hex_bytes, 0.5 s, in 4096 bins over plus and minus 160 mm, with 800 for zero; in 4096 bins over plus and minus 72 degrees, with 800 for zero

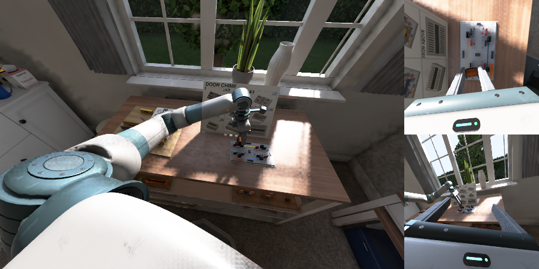R 498 338 -99, -17 7 98, 91 38 13, 128. L 214 564 444, 24 97 0, 3 -1 -100, 37. Base. Head 30 50. Camera 652, 0 76 65, 100 0 0

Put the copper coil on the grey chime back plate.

7FF8047FD8008008000009E18ED8DB7CE8138B5C8B800800800800800
